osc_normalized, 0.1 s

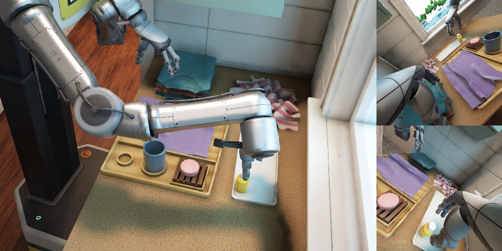R 707 -233 103, 0 1 -100, -9 100 1, 52, tips 13 17 134, 26 85 136, 7 85 135, -11 44 71. L 335 43 130, 0 0 -100, -100 0 0, 104, tips 9 10 133, 26 -112 135, 6 -113 135, -11 -43 72. Base. Camera 782 -1023 943, -21 70 -68, 94 33 5

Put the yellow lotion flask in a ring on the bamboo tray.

[0.000, 0.001, -0.069, -0.006, -0.006, -0.007, 0.11, 0.002, 0.020, 0.000, 0.000, -0.016, 0.000, 0.000, -0.016, 0.000, 0.000, 0.000, 0.000, 0.000, 0.000, 0.000, 0.000, 0.000, 0.000, -1.00, 0.000, 0.000, 0.000, 0.000, 0.000, 0.000, 0.000, 0.000, 0.000, 0.000, 0.000, 0.000, 0.000, 0.000, 0.000]
